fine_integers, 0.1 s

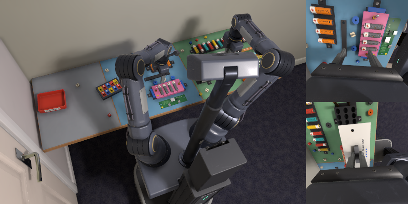R 372 -382 197, 0 0 -100, -100 0 0, 13. L 433 -29 90, 1 0 -100, -100 0 -1, 69. Base. Camera -326 335 1202, 47 -21 -86, -35 -94 4
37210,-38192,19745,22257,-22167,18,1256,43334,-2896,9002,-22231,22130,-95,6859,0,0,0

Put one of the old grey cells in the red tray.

37232,-38198,19769,22254,-22163,38,39,39235,-2206,7967,-22245,22142,-14,7314,-13,0,-1
